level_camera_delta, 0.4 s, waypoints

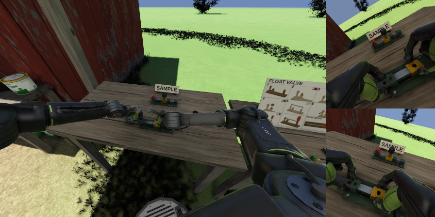R -30 502 413, -41 91 10, 21 -1 98, 24, tips 15 25 124, 23 64 126, 6 65 125, -10 43 56, -22 42 51. L -142 508 434, 19 98 -2, -18 1 -98, 16, tips 15 -30 124, 23 -61 125, 6 -61 126, -10 -43 55, -22 -42 50. Base. Head -18 43. Camera 535, 0 68 73, 100 0 0

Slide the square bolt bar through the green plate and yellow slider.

R501500500500500500485t501521494i499489497m499490496r500500500l501500500 L500499500500500500518t500511500i500487500m500489500r500502504l500501504 B500500500 E500500
